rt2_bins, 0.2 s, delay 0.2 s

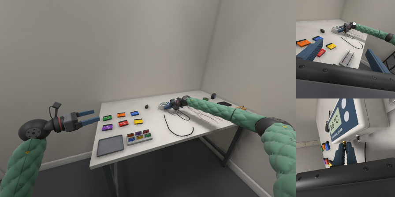R 941 -386 37, 44 74 -51, 4 -59 -81, 7. L 643 150 228, 44 -90 -8, -88 -44 14, 110. Camera 150 -23 523, 89 -21 -41, -23 -97 0

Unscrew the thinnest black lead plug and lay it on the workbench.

0 128 129 128 79 124 129 254 128 128 128 128 128 128 0
